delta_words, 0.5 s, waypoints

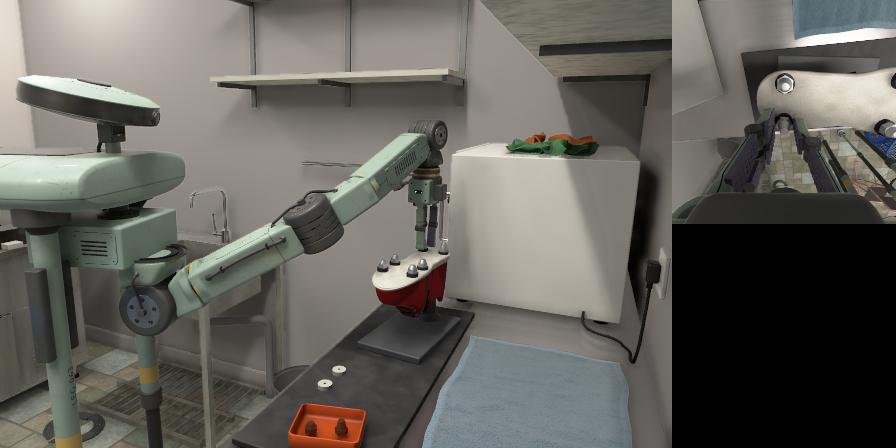R 208 288 1178, 0 100 0, -52 0 -85, 24. Base. Camera 1406, 0 21 98, 100 0 0

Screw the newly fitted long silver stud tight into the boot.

R down 1 ccw 26 close 12 B500500500
